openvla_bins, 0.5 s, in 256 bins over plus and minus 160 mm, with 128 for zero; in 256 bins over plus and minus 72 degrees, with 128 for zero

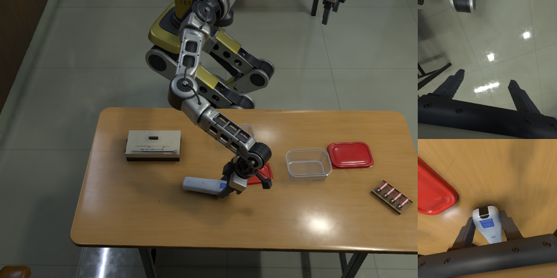R 46 153 1440, -45 50 74, -18 76 -63, 48. L 478 -489 1790, 1 63 78, 56 -65 52, 88. Base. Camera 1755, -1 -64 -77

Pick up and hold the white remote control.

177 79 140 127 80 69 89 128 128 128 128 128 128 205 128 128 128
